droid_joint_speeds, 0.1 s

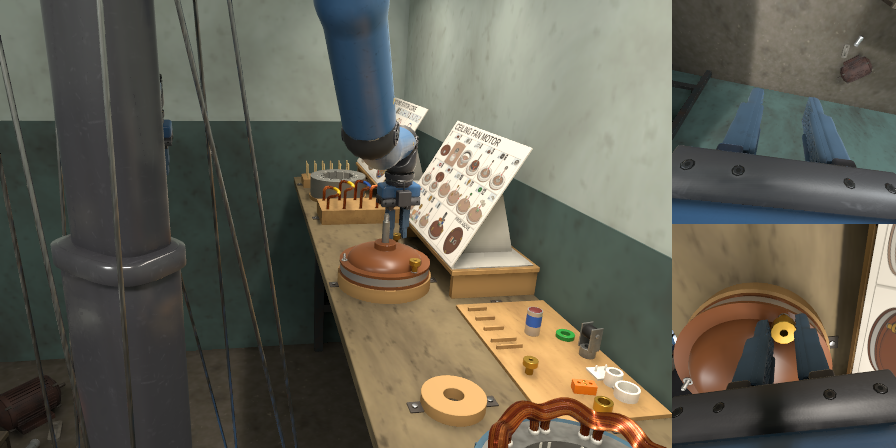R joints -14 28 57 -1 -85 149, 601 -90 88, 0 -1 -100, 70 -71 1, 24. L joints 44 -7 126 1 -103 -2, 348 458 218, 19 18 -97, -67 74 1, 40. Torso joints 845. Base. Camera -520 -591 515, 81 49 -32, 52 -85 2

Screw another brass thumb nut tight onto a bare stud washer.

[0.00, -0.01, 0.04, 0.00, -0.02, 0.08, 0.58, 0.00, 0.00, 0.00, 0.00, 0.00, 0.00, 0.58, 0.000, 0.000, 0.000, 0.00]
